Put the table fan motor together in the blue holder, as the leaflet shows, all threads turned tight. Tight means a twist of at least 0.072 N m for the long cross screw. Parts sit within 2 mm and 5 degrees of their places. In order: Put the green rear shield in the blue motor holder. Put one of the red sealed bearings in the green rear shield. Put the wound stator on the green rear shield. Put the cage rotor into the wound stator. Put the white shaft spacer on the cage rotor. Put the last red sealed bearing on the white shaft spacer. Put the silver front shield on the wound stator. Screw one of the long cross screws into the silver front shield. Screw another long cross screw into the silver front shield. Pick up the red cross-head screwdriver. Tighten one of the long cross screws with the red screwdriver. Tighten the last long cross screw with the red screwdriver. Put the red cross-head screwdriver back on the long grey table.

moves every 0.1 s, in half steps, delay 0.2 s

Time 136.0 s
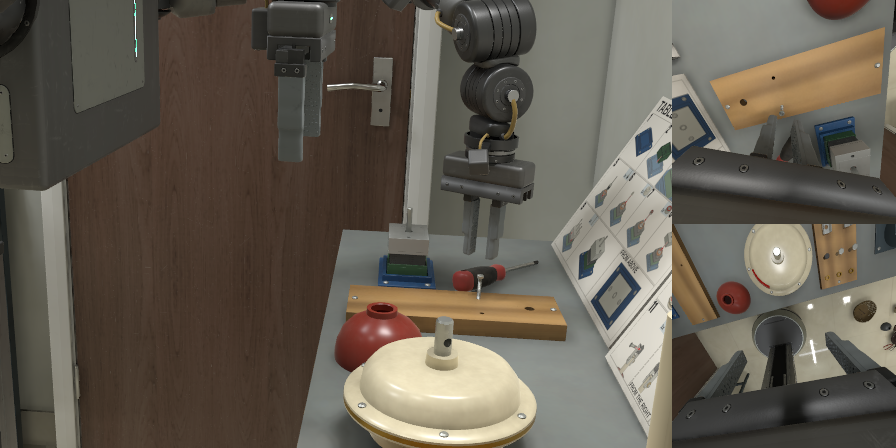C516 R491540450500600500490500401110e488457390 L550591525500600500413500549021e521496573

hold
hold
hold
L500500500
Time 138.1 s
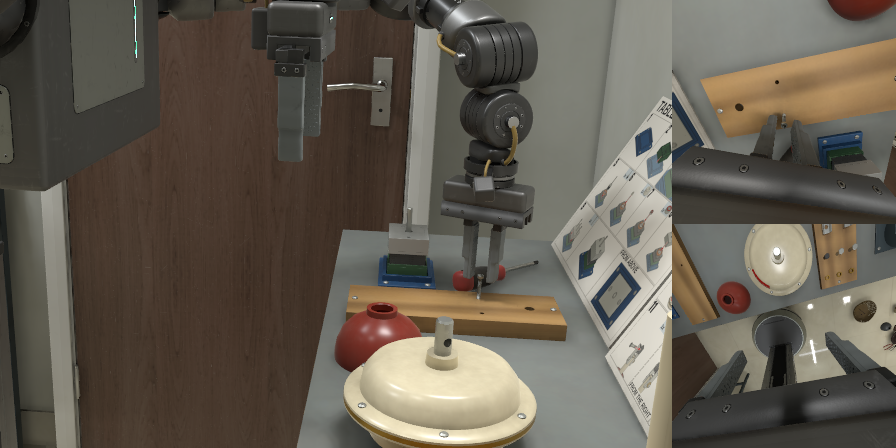C516 R491540450500600500490500401110e488457390 L550597525500600500411500546012e522501572

hold
hold
L500480500
L498458501
L498426504
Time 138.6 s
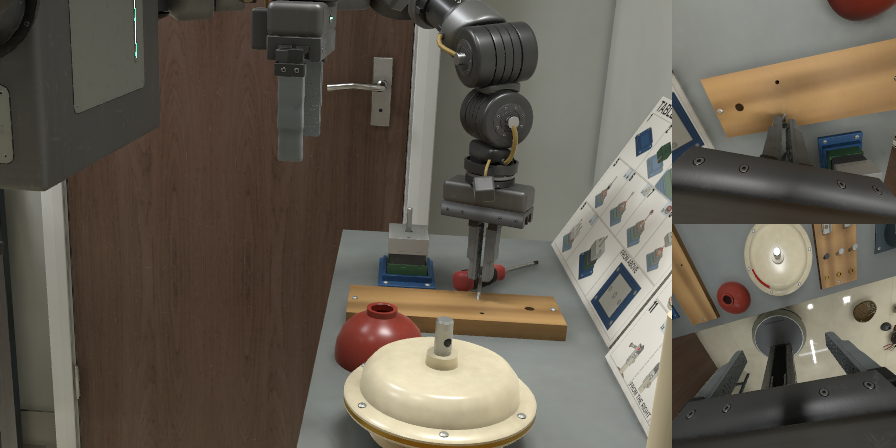C516 R491540450500600500490500401110e488457390 L550596525500600500411500546008e522500572

L493410507500492500500e489432515
L482426523500454500500e485436527
L469456536500416500500e482458544
L460478545500396500500e480474552
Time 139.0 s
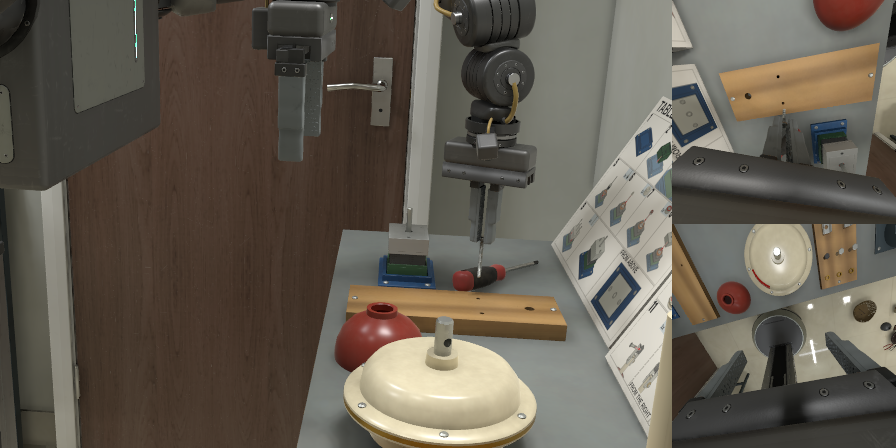C516 R491539450500600500490500401110e488457390 L548581527500600500406500535008e520489576

L459486550500390500500e480486555
L459488550501388502500e479494558
L460488547500390500500e478488552
L457490547500390500500e475486551
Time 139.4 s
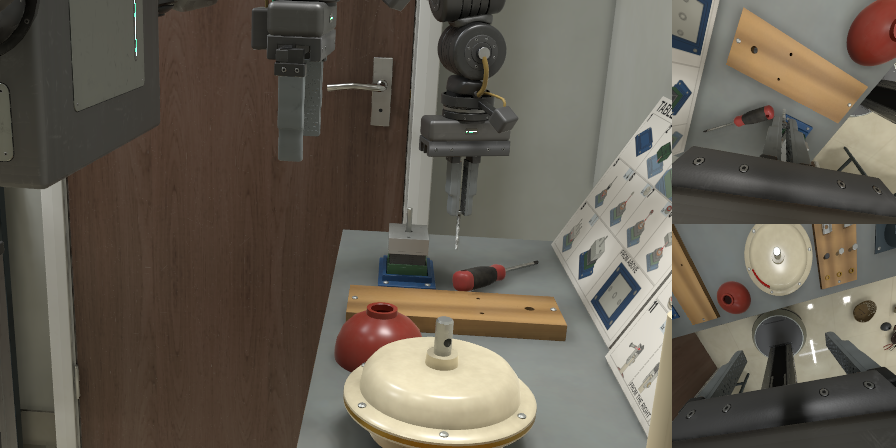C516 R491540451500600500490500401110e488457390 L540577537501600500408501461008e516485588

L457494550500390500500e474498554
L460500547498394501500e474508554
L465502544498404501500e475510549
L472508534501428502500
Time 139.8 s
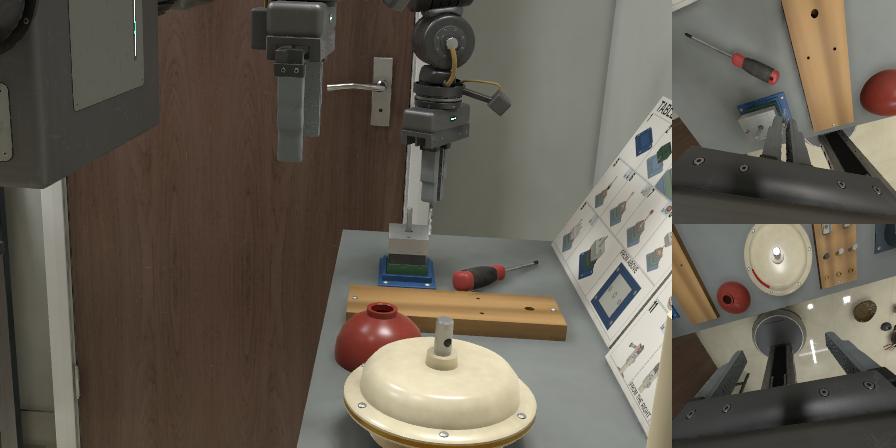C516 R491540450500600500490500401110e488457390 L532576546501600500459500409008e510484599

L480510521501456502500
L490510510500480500500
L495508503
hold
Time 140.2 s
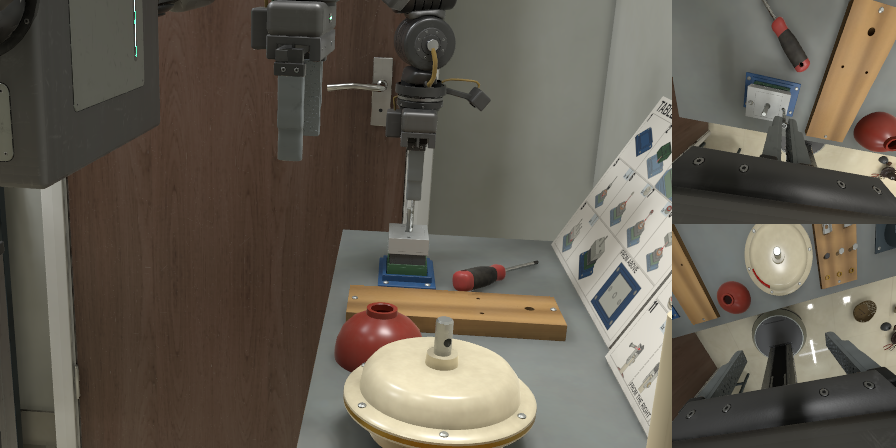C516 R491540450500600500490500401110e488457390 L528578552500600500495500400008e508487604

hold
hold
hold
hold
hold
